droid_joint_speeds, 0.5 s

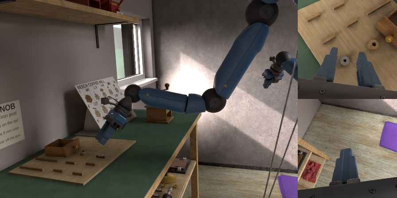R joints -15 -5 135 -18 -88 -161, 495 -172 981, 69 -13 -71, -17 -99 1, 0. L joints 67 23 81 -21 -68 -148, 255 817 884, -8 66 -74, 99 13 0, 38. Torso joints 665. Base. Camera -760 917 1219, 94 -28 -18, -30 -95 -6

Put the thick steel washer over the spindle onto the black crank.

[0.00, 0.00, 0.00, 0.00, 0.00, 0.00, 0.99, 0.01, 0.03, -0.25, -0.04, 0.23, 0.06, 0.60, 0.000, 0.000, 0.000, 0.000]
